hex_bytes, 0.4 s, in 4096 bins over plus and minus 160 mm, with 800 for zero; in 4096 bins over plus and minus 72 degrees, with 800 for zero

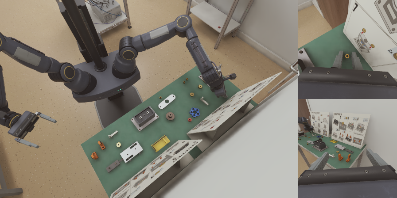R -485 677 189, 92 20 -33, -31 -11 -94, 110. L 416 870 469, 60 80 -4, -6 0 -100, 25. Base. Camera 890, -4 89 45, 100 4 0

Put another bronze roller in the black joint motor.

8008008008008008000007FE803804800800800FFF800800800
